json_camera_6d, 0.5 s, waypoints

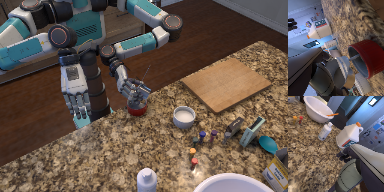R -201 20 783, 1 69 72, 31 69 -66, 93, tips 15 -10 122, 21 103 119, 4 105 123, -13 106 120, -28 101 98. L -12 -11 945, 90 42 9, 26 -69 67, 70, tips 16 -5 123, 21 -95 122, 3 -85 123, -12 -82 120, -28 -83 106. Camera 774, -1 -70 -71
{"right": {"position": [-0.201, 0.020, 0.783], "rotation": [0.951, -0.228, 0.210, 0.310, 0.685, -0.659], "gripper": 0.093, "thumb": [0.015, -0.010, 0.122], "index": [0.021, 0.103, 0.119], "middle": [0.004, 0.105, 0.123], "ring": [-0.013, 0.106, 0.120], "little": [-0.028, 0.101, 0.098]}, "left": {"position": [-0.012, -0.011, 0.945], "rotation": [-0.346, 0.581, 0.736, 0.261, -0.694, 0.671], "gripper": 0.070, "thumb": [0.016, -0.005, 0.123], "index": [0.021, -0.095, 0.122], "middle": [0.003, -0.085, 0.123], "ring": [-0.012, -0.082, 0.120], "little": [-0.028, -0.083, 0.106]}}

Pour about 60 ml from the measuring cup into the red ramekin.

{"right": {"position": [-0.201, 0.020, 0.784], "rotation": [0.951, -0.228, 0.209, 0.310, 0.685, -0.659], "gripper": 0.093, "thumb": [0.015, -0.010, 0.122], "index": [0.021, 0.103, 0.119], "middle": [0.004, 0.104, 0.123], "ring": [-0.013, 0.106, 0.120], "little": [-0.028, 0.101, 0.098]}, "left": {"position": [-0.015, -0.011, 0.946], "rotation": [-0.280, 0.607, 0.744, 0.261, -0.697, 0.668], "gripper": 0.054, "thumb": [0.017, -0.043, 0.114], "index": [0.020, -0.076, 0.124], "middle": [0.004, -0.070, 0.121], "ring": [-0.012, -0.082, 0.120], "little": [-0.028, -0.083, 0.106]}}
